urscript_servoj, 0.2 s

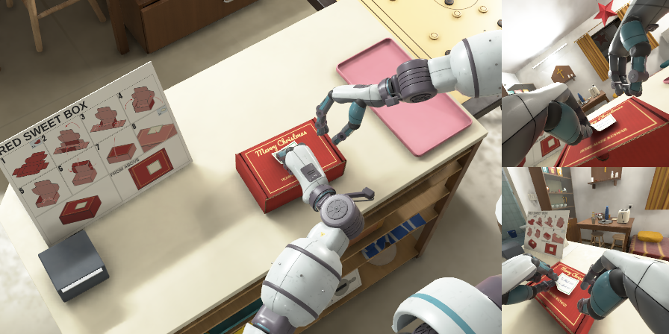R joints 107 53 -106 112 63 -25 69, 675 -53 129, -15 55 -82, 96 27 0, 20, tips 21 37 153, 30 78 154, 6 78 154. L joints 49 39 -58 125 -25 -73 72, 675 76 104, 62 1 -78, -78 -2 -62, 0, tips 22 -50 153, 25 -65 155, 8 -56 78. Torso joints 488. Base. Camera -32 662 1627, 42 -29 -86, -55 -84 1
servoj([1.8607, 0.9288, -1.8449, 1.9618, 1.1043, -0.4323, 1.2055]) # right
rq_move(211) # right
set_thumb([0.021, 0.037, 0.153]) # right
set_index([0.030, 0.078, 0.154]) # right
set_middle([0.006, 0.078, 0.154]) # right
servoj([0.8633, 0.6735, -1.0094, 2.1882, -0.4444, -1.2743, 1.2497]) # left
rq_move(255) # left
set_thumb([0.022, -0.050, 0.153]) # left
set_index([0.025, -0.065, 0.155]) # left
set_middle([0.008, -0.056, 0.078]) # left
set_torso([0.488])
set_base([0.000, 0.000, 0.0000])

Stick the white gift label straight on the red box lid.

set_thumb([0.021, 0.038, 0.153]) # right
servoj([0.8910, 0.6664, -0.9904, 2.1923, -0.3144, -1.3188, 1.1959]) # left
set_thumb([0.027, -0.060, 0.150]) # left
set_index([0.027, -0.053, 0.151]) # left
set_middle([0.008, -0.056, 0.079]) # left
set_base([0.000, 0.000, 0.0001])
